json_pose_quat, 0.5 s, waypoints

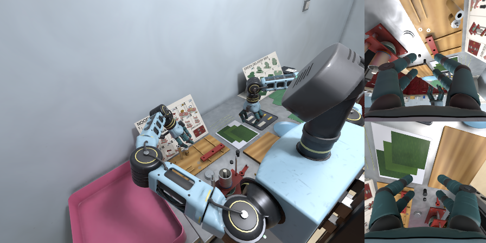R 442 -298 176, 0 0 -100, -98 -22 0, 46, tips 18 -31 131, 19 31 131, -19 31 131, -19 -31 131. L 533 77 218, -19 -39 -90, 91 -42 -1, 33, tips 18 25 131, 19 -24 131, -19 -24 131, -19 24 131. Base. Camera -33 374 832, 71 -36 -61, -56 -81 -17
{"right": {"position": [0.442, -0.298, 0.176], "rotation": [0.002, -0.780, 0.626, 0.000], "gripper": 0.046, "thumb": [0.018, -0.031, 0.131], "index": [0.019, 0.031, 0.131], "middle": [-0.019, 0.031, 0.131], "ring": [-0.019, -0.031, 0.131]}, "left": {"position": [0.533, 0.077, 0.218], "rotation": [0.116, 0.821, 0.526, -0.190], "gripper": 0.033, "thumb": [0.018, 0.025, 0.131], "index": [0.019, -0.024, 0.131], "middle": [-0.019, -0.024, 0.131], "ring": [-0.019, 0.024, 0.131]}, "base": [0.000, 0.000, 0.000]}

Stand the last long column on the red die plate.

{"right": {"position": [0.443, -0.299, 0.176], "rotation": [0.001, -0.780, 0.626, 0.000], "gripper": 0.047, "thumb": [0.018, -0.032, 0.130], "index": [0.019, 0.032, 0.131]}, "left": {"position": [0.624, 0.116, 0.161], "rotation": [0.154, 0.696, 0.685, -0.152], "gripper": 0.031, "thumb": [0.018, 0.024, 0.131], "ring": [-0.019, 0.023, 0.131]}}
